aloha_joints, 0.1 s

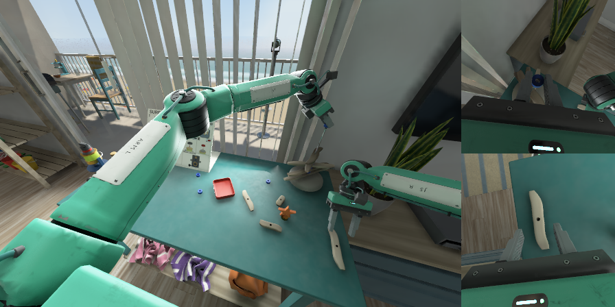R joints 95 44 -111 96 -65 92 -133, 522 -258 68, -52 0 -85, 0 100 0, 52. L joints 104 1 -94 52 -62 52 -22, 793 -171 330, 27 -66 -70, -93 -38 1, 21. Torso joints 554. Base. Head 17 36. Camera 166 24 600, 76 24 -61, 29 -96 -1
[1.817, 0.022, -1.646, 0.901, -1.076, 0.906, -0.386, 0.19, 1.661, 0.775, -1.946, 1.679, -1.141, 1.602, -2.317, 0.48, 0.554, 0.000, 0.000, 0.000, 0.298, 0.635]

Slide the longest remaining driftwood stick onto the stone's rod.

[1.813, 0.022, -1.648, 0.903, -1.078, 0.902, -0.387, 0.00, 1.661, 0.775, -1.946, 1.678, -1.141, 1.602, -2.317, 0.48, 0.554, 0.000, 0.000, 0.000, 0.298, 0.635]
